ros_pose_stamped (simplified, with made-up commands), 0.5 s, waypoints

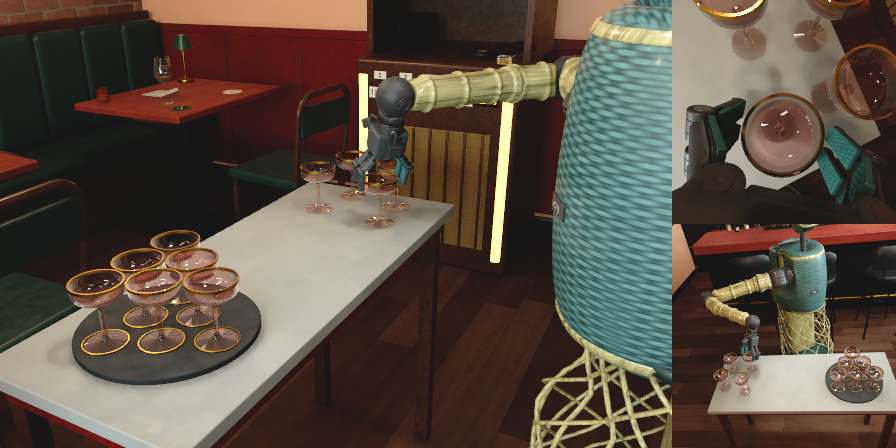R 462 -599 114, 14 -31 -94, -91 -41 0, 99. Base. Camera 464 916 621, 7 -92 -38, -100 -6 -2
pose: {position: {x: 0.4624, y: -0.5986, z: 0.1141}, orientation: {x: 0.827, y: -0.535, z: 0.145, w: 0.093}}
gripper: {position: 0.0989}
base: {forward: 0.0000, left: 0.0000, turn_left: 0.000}

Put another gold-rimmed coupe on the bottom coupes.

pose: {position: {x: 0.4625, y: -0.5990, z: 0.1081}, orientation: {x: 0.828, y: -0.533, z: 0.146, w: 0.092}}
base: {forward: -0.0001, left: 0.0000, turn_left: -0.001}
